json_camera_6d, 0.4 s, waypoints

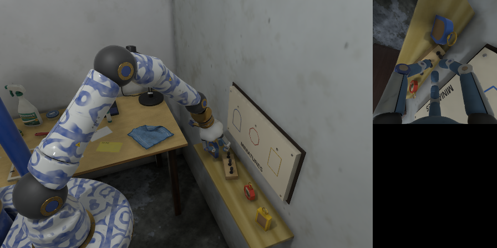R 132 90 1046, 40 64 66, 84 -54 0, 20, tips 0 -18 147, 16 9 147, -16 9 147. Base. Camera 820, -4 -79 -62
{"arm": {"position": [0.132, 0.090, 1.046], "rotation": [-0.352, -0.556, 0.753, 0.845, -0.535, 0.000], "gripper": 0.020, "thumb": [0.000, -0.018, 0.147], "index": [0.016, 0.009, 0.147], "middle": [-0.016, 0.009, 0.147]}, "base": [0.000, 0.000, 0.000]}

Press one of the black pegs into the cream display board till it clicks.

{"arm": {"position": [0.159, 0.095, 1.069], "rotation": [-0.353, -0.559, 0.750, 0.885, -0.459, 0.075], "gripper": 0.020, "thumb": [0.000, -0.018, 0.147], "index": [0.016, 0.009, 0.147], "middle": [-0.016, 0.009, 0.147]}, "base": [0.000, 0.000, 0.000]}
